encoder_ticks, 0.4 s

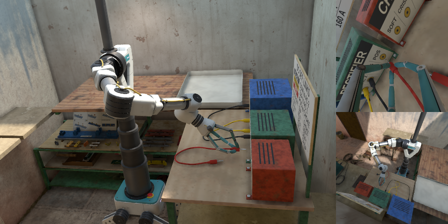R joints 92 61 -111 114 -149 50 79, 640 -258 57, 75 3 -66, -66 -2 -75, 15, tips 0 -12 198, 13 8 199, -14 6 199. Torso joints 392. Base. Camera 723 -1508 867, -26 86 -43, 96 24 -11
3098,2746,789,3344,354,2614,2944,15,0,-12,198,13,8,199,-14,6,199,392,0,0,2048

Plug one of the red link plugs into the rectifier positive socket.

3098,2745,786,3332,354,2594,2930,12,0,5,191,-14,-8,186,14,-7,187,392,0,0,2048
